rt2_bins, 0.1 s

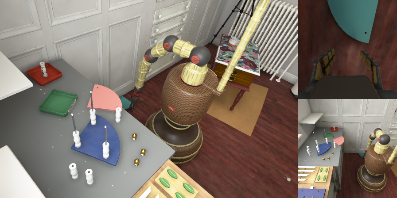R 48 -481 79, 0 -10 -100, -96 -26 2, 90. Base. Camera 1135 440 1628, -59 -41 -70, -67 73 14

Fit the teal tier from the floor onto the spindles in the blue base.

0 126 124 128 122 132 155 139 128 128 128
